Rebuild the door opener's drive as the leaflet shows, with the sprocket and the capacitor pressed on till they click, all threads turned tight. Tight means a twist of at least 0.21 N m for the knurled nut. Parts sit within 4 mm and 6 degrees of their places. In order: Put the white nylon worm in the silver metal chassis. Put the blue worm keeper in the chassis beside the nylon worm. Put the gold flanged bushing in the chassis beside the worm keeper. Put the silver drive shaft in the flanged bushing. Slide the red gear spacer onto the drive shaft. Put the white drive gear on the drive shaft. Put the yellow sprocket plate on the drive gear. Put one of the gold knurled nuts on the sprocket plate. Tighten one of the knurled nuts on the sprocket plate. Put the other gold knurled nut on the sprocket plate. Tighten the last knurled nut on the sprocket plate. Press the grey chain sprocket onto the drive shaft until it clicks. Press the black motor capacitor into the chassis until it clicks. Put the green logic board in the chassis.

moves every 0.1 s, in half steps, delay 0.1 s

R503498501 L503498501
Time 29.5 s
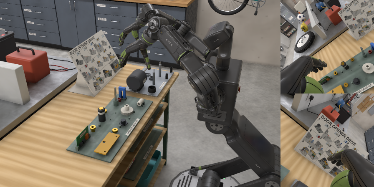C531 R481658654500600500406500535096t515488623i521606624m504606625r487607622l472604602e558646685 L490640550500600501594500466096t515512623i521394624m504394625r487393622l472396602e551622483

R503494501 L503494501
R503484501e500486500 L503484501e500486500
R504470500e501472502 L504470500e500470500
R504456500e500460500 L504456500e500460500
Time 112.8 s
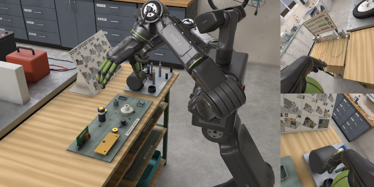C531 R491695625501600501477500597035t514522624i524572625m506572625r490541566l478539559e555631645 L480605453500600500595500530096t515512623i521394624m504394625r487393622l472396602e548597413

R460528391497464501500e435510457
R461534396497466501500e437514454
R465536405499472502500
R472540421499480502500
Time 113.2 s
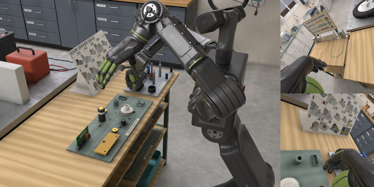C531 R483700604501600500455501589035t514522624i524572625m506572625r490541566l478539559e544633637 L480605452500600500595500530096t515512623i521394624m504394625r487393622l472396602e548597413

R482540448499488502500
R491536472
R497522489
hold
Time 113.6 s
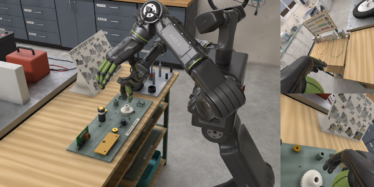C531 R478710591501600500446501584035t514522624i524572625m506572625r490541566l478539559e535639629 L480605452500600500595500530096t515512623i521394624m504394625r487393622l472396602e548597413

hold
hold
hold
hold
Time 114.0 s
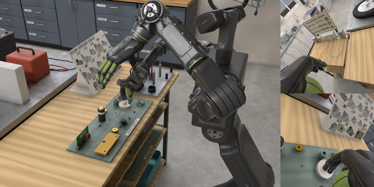C531 R478710591501600500446501584035t514522624i524572625m506572625r490541566l478539559e535639629 L480605453500600500595500530096t515512623i521394624m504394625r487393622l472396602e548597413

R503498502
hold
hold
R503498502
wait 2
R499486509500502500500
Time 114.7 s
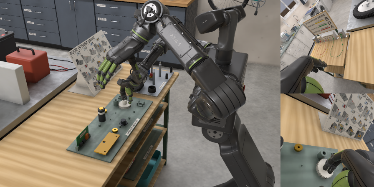C531 R478710591501600500446501584035t514522624i524572625m506572625r490541566l478539559e535639630 L480605452500600500595500530096t515512623i521394624m504394625r487393622l472396602e548597413

R498476520500506500500
R492474537500512500500
R487484553500516500500
R486496559500518500500e512494512
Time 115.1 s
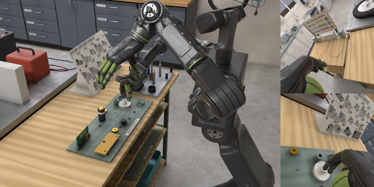C531 R477707595501600500450500587035t514522624i524572625m506572625r490541566l478539559e537638631 L480605452500600500595500530096t515512623i521394624m504394625r487393622l472396602e548597413

R487506553500518500500
R492514537502512501500
R498518520502506501500
R502512508
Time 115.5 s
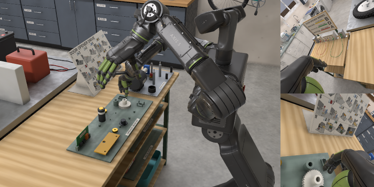C531 R474708606501600500460500592035t514522624i524572625m506572625r490541566l478539559e538638633 L480605453500600500595500530096t515512623i521394624m504394625r487393622l472396602e548597413

hold
hold
hold
R502508501
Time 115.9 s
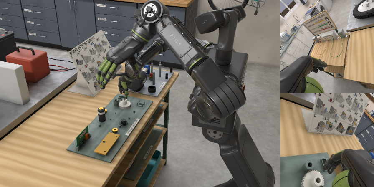C531 R474709607501600501461500592035t514522624i524572625m506572625r490541566l478539559e538639633 L480605452500600500595500530096t515512623i521394624m504394625r487393622l472396602e548597413

R501520503498502499500
R502528501
R502530501
R503530502
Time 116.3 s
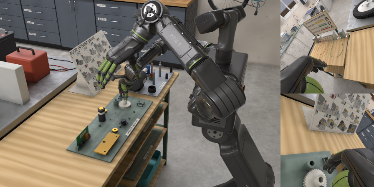C531 R474714607501600500462501593035t514522624i524572625m506572625r490541566l478539559e538642632 L480605452500600500595500530096t515512623i521394624m504394625r487393622l472396602e548597413

R503524502
R502520501
R502514501
R502506501
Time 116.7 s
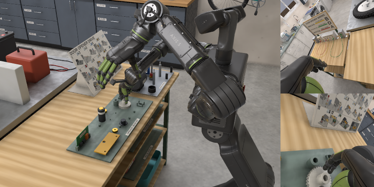C531 R474720607501600500462501593035t514522624i524572625m506572625r490541566l478539559e537645632 L480605452500600500595500530096t515512623i521394624m504394625r487393622l472396602e548597413

hold
hold
Rt501505500i500494500m500494500
Rt501511500i500488500m500488500
Rt500511500i500488500m500488500
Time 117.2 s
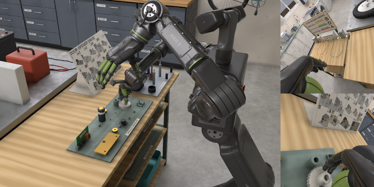C531 R474720607501600500462501593029t515525624i524568625m506568626r490541566l478539559e537646632 L480605452500600500595500530096t515512623i521394624m504394625r487393622l472396602e548597413

Rt500509501i500494500m500494500
Rt500503499i500498499m500497498
Rt501513495i499495497m500493496r500500498l501500498
Rt502521492i498490496m499489494r500500497
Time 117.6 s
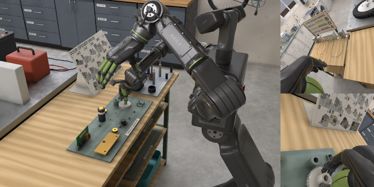C531 R474720607501600500462501593020t515528625i524562626m507564626r490541566l478539559e537646632 L480605452500600500595500530096t515512623i521394624m504394625r487393622l472396602e548597413

Rt502522492m499489495r500500497l501501497
Rt502522492i498489497m499488495r500500497
Rr500500497l500500498
Rr500500497l500500498
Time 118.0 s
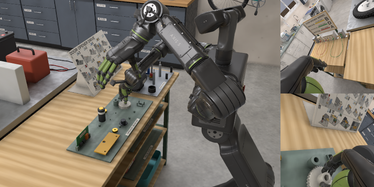C531 R474720607501600500462501593017t516530624i524562625m506563625r490541562l479540556e537646632 L480605452500600500595500530096t515512623i521394624m504394625r487393622l472396602e548597413

Rr500500497l500500498
hold
R502494501r500501497l500501498
R503476499e499482497
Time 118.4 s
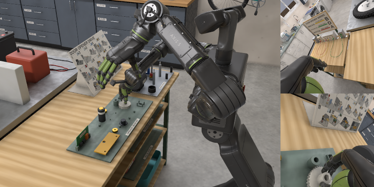C531 R474720607501600500462501593017t516530624i524562625m506563625r490540559l479540553e537646632 L480605452500600500595500530096t515512623i521394624m504394625r487393622l472396602e548597413

R504452500
R505430503t501521493i498488496r499501499l500501499
R507420511500498500500
R522418538500490500500
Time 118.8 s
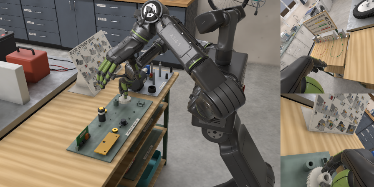C531 R474710607501600500462500593017t516530624i524562625m506563625r490542557l478541552e538641633 L480605452500600500595500530096t515512623i521394624m504394625r487393622l472396602e548597413

R540420570500482500500e574452555
R552434593500474500500e603464570
R555446600500468500500e615476565
R556454602499466502500
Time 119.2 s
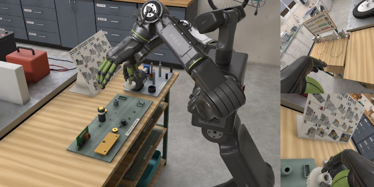C531 R482694623501600500448501586017t516530624i524562625m506563625r490542556l478542551e553632644 L480605453500600500595500530096t515512623i521394624m504394625r487393622l472396602e548597413

R558460603500466500500
R556462605502466501500
R557466605502468501500
R558470606500468500500e612518515
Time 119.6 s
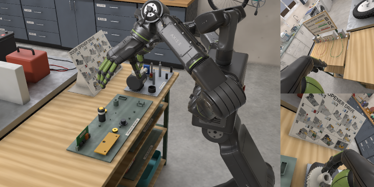C531 R495686648501600500427501568017t516530624i524562625m506563625r490542556l478542551e586633656 L480605453500600500595500530096t515512623i521394624m504394625r487393622l472396602e548597413

R560474607500466500500e601518506
R558478606502466501500e586518500
R556486605502468501500
R553496596503472499500
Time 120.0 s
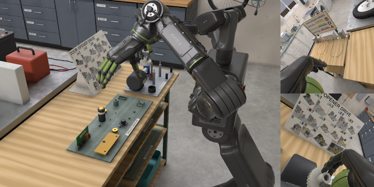C531 R507682670501600499413502548017t516530624i524562625m506563625r490542556l478542551e604637656 L480605453500600500595500530096t515512623i521394624m504394625r487393622l472396602e548597413

R545508582503480499500
R529520557503488499500
R517526531
R507518511t500522493m500489496r500501499
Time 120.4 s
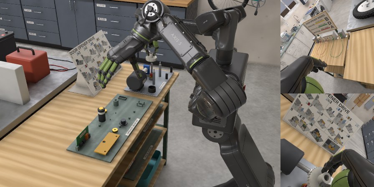C531 R514685683502600500408502539017t516530624i524562625m506563625r490542556l478542551e608640656 L480605453500600500595500530096t515512623i521394624m504394625r487393622l472396602e548597413

hold
hold
hold
hold
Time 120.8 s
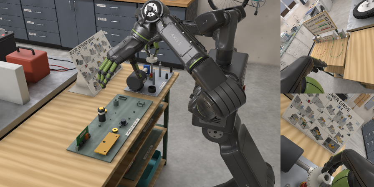C531 R515687684502600500408502539017t514530624i524562625m506563626r490543556l478542551e609640656 L480605453500600500595500530096t515512623i521394624m504394625r487393622l472396602e548597413

hold
R498498496
R499498495
hold
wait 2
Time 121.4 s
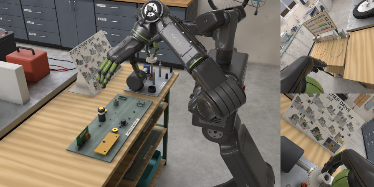C531 R514687683502600500408502539017t514530624i524562625m506563626r490543556l478542551e609640656 L480605453500600500595500530096t515512623i521394624m504394625r487393622l472396602e548597413

R501498498500498500500
R501500498498498499500
R503504499
R501506498
R501506498
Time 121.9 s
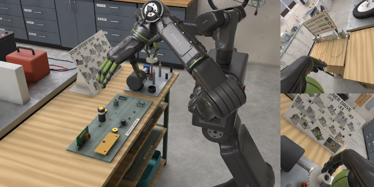C531 R515688683502600499408503538017t514530624i524562625m506563626r490543556l478542551e609640656 L480605453500600500595500530096t515512623i521394624m504394625r487393622l472396602e548597413

R501506498
R501506498
R501506498
R499508497
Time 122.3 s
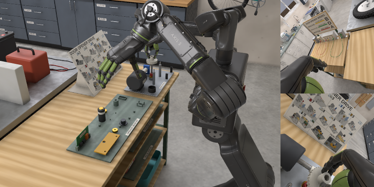C531 R515690683502600499408503538017t514530624i524562625m506563626r490543556l478542551e609641656 L480605453500600500595500530096t515512623i521394624m504394625r487393622l472396602e548597413

R499508497
R501506498
R501506498
R501506498
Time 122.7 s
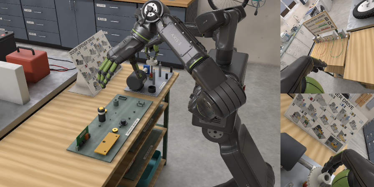C531 R515692683502600499408503538017t514530624i524562625m506563626r490543556l478542551e609641656 L480605453500600500595500530096t515512623i521394624m504394625r487393622l472396602e548597413

hold
Rt502522492m500488495
hold
hold
R500510500
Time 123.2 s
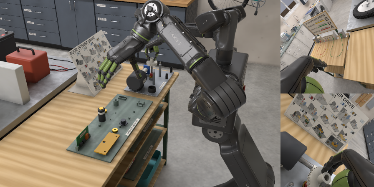C531 R515693683503600499408503538017t515530624i524562625m506563626r490543556l478542551e609641656 L480605453500600500595500530096t515512623i521394624m504394625r487393622l472396602e548597413

R500526500
R500540500
R500546500
R500546500
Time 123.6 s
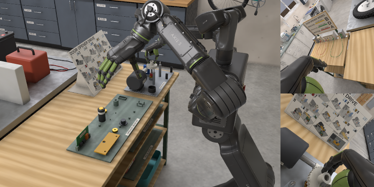C531 R515699683503600499408503538017t515530624i524562625m506563626r490543556l478542551e609642656 L480605453500600500595500530096t515512623i521394624m504394625r487393622l472396602e548597413

R501540498
R501530498
R501520498
hold
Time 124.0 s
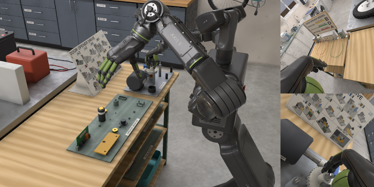C531 R515708683503600499408503538017t515530624i524562625m506563626r490543556l478542551e608644656 L480605453500600500595500530096t515512623i521394624m504394625r487393622l472396602e548597413

hold
hold
R500498500t501511497i499494498m500494498
R500498500500498500500t500499500i500499500m500499500
Rt500498500i500502500m500502500
